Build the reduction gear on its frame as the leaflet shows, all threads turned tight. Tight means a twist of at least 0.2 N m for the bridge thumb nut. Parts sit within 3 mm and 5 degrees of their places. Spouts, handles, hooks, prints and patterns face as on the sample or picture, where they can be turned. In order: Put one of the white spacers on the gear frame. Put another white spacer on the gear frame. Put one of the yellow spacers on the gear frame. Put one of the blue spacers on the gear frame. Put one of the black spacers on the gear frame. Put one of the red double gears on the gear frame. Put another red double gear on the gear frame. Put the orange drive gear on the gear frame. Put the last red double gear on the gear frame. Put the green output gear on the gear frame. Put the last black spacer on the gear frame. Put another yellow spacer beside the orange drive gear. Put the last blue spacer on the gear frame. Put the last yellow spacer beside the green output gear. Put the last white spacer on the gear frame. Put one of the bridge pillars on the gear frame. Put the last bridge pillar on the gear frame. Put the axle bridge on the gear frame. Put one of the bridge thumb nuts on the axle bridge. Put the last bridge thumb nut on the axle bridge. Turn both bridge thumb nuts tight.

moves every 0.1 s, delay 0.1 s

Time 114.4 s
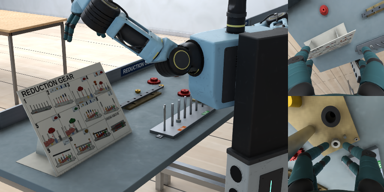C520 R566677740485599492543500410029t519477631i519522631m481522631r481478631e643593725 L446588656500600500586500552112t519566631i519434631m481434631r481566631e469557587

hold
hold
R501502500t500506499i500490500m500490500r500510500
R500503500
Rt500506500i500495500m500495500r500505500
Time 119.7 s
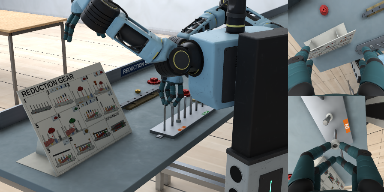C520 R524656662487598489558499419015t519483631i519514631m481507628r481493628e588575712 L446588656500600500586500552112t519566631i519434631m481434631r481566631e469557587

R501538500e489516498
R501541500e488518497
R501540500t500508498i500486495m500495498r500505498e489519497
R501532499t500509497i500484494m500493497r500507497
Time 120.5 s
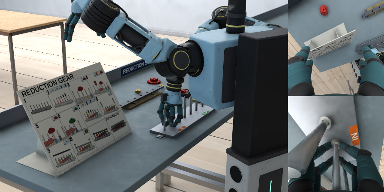C520 R524677662487598489558499419014t519484631i519515631m481506629r481494629e582585711 L446588656500600500586500552112t519566631i519434631m481434631r481566631e469557587

R501501500t499508497i500485494m500494497r500506497
Rt500510497i500483493m500492496r500508496
Rt500508498i500486495m500493497r500507497
R501500500t500503499i500495498m500498499r500502499
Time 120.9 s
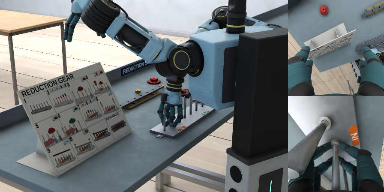C520 R524677662487599489558499419014t519484631i519514631m481506628r481494628e582585711 L446588656500600500586500552112t519566631i519434631m481434631r481566631e469557587

Rt500499500i500501500m500502500r500498500
Rt500496500i500503500m500504500r500496500
Rt500494500i500505500m500505500r500495500
Rt500492500i500508500m500511502r500489502
R502498500t500492500i500508500m500512502r500488502
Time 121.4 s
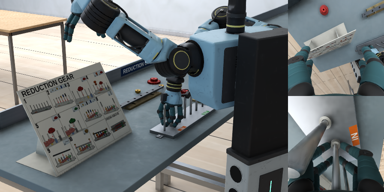C520 R524677662487598489558499419021t519480631i519517631m481510628r481490629e582585711 L446588656500600500586500552112t519566631i519434631m481434631r481566631e469557587

R502488500t500493501i500507500m500510502r500490502
R501475500t500497500i500503500
R501459499t500503500i500499500m500503501r500497501
R502447499e514476503
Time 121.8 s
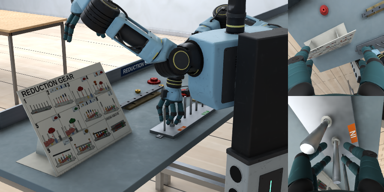C520 R524672662486598489558499419035t519473631i519525631m481521631r481479631e583583712 L446588656500600500586500552112t519566631i519434631m481434631r481566631e469557587

R502441500t500504500e515472501
R503443501m500501500r500499500e516474501
R506453506500501499500
R511466513
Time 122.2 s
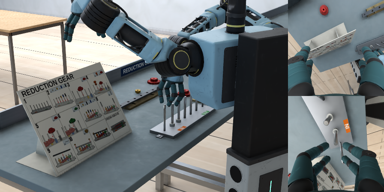C520 R524652663486598489558499418029t519477631i519523631m481522631r481478631e589573712 L446588656500600500586500552112t519566631i519434631m481434631r481566631e469557587

R518479522501502498500
R523488530502502497500
R530494539502503496500e535497514
R534497546502504496500e542498515
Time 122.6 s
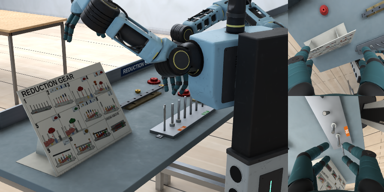C520 R530644671488599491556499417029t519477631i519523631m481522631r481478631e598570716 L446588656500600500586500552112t519566631i519434631m481434631r481566631e469557587

R537499550502504496500e547501515
R539500552503504496500e547503512
R539500552503504496500e547504509
R539500552503504496500e546504506
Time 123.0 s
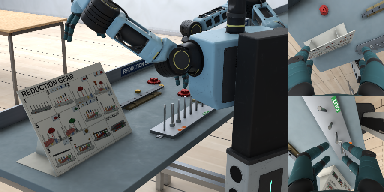C520 R543644689492599494552499414029t519477631i519523631m481522631r481478631e614570721 L446588656500600500586500552112t519566631i519434631m481434631r481566631e469557587

R539500552503504496500e544506503
R539500552503505496500e542507501
R539500552503505495500e539508499
R538500552502505495500e535507497
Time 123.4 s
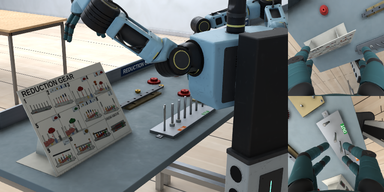C520 R556644708496600497547499412029t519477631i519523631m481522631r481478631e631572723 L446588656500600500586500552112t519566631i519434631m481434631r481566631e469557587

R538500552503504495500
R538500552503504496500
R539500552503504496500
R539500552502504496500
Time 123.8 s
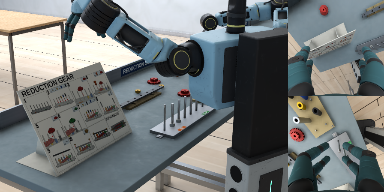C520 R569644726500600499542499409029t519477631i519523631m481522631r481478631e643575721 L446588656500600500586500552112t519566631i519434631m481434631r481566631e469557587

R538501552502504495500e516506496
R538501552503504495500e513504496
R538500552503505495500e509503497
R538500552503505495500e507504498
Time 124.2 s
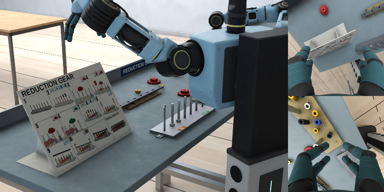C520 R583644745505600501538499407029t519477631i519523631m481522631r481478631e651578720 L446588656500600500586500552112t519566631i519434631m481434631r481566631e469557587

R537502550503504495500e503504500
R535506548503504496500e499505502
R530513540502503496500
R524522532502503496500
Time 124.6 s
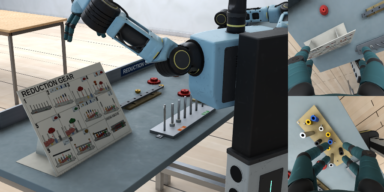C520 R595645762510599502532499405029t519477631i519523631m481522631r481478631e653580719 L446588656500600500586500552112t519566631i519434631m481434631r481566631e469557587

R517534523502503496500e493517507
R512544516503504496500
R508545509
R504538505502502497500
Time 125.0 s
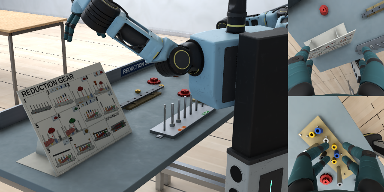C520 R601658771515599503529499404029t519477631i519523631m481522631r481478631e651585721 L446588656500600500586500552112t519566631i519434631m481434631r481566631e469557587

R502524501
R501511500501501499500
hold
hold
